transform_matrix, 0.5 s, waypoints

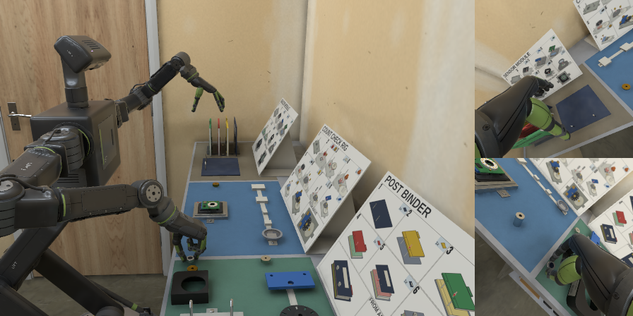R 378 -329 18, -1 0 -100, 97 26 -1, 8, tips 15 29 124, 16 59 126, 6 44 68, -9 40 61, -21 39 55. L 412 383 265, 1 0 -100, -100 0 -1, 96, tips 15 12 123, 21 -106 124, 4 -106 125, -13 -107 122, -28 -104 102. Base. Camera 446 -1166 565, 6 95 -32, 100 -6 1
right matrix: -0.259 0.966 -0.008 0.378 0.966 0.259 -0.003 -0.329 -0.001 -0.008 -1.000 0.018; gripper: 0.008; thumb: 0.015 0.029 0.124; index: 0.016 0.059 0.126; middle: 0.006 0.044 0.068; ring: -0.009 0.040 0.061; little: -0.021 0.039 0.055
left matrix: 0.000 -1.000 0.011 0.412 -1.000 0.000 0.001 0.383 -0.001 -0.011 -1.000 0.265; gripper: 0.096; thumb: 0.015 0.012 0.123; index: 0.021 -0.106 0.124; middle: 0.004 -0.106 0.125; ring: -0.013 -0.107 0.122; little: -0.028 -0.104 0.102
base: 0.000 0.000 0.000

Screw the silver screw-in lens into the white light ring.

right matrix: -0.259 0.966 -0.007 0.378 0.966 0.259 -0.003 -0.329 -0.001 -0.008 -1.000 0.031; gripper: 0.000; thumb: 0.017 0.041 0.121; index: 0.018 0.048 0.122; middle: 0.007 0.044 0.063; ring: -0.010 0.041 0.057; little: -0.021 0.041 0.051
left matrix: 0.000 -1.000 0.011 0.412 -1.000 0.000 -0.001 0.383 0.001 -0.011 -1.000 0.265
